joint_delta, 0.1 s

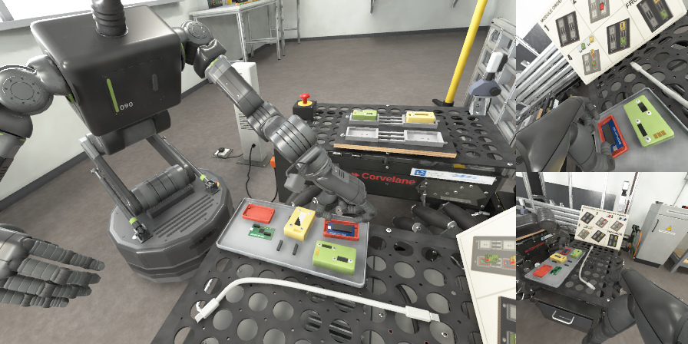R joints 39 51 17 118 86 -85 12, 518 -300 183, -9 45 -89, 94 32 7, 96, tips 15 -12 123, 21 106 124, 4 106 125, -13 107 122, -28 104 102. L joints 75 9 -38 79 0 -93 59, 732 129 38, 1 0 -100, -88 -48 0, 27, tips 16 -18 107, 16 -76 108, 6 -44 73, -10 -39 63, -21 -38 58. Torso joints 9. Base. Camera 904 -235 473, -62 52 -59, 70 70 -12

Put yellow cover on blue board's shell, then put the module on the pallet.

L513497503501505482491500t500500500i500501500m500500500r500500502l500500501 B500500500
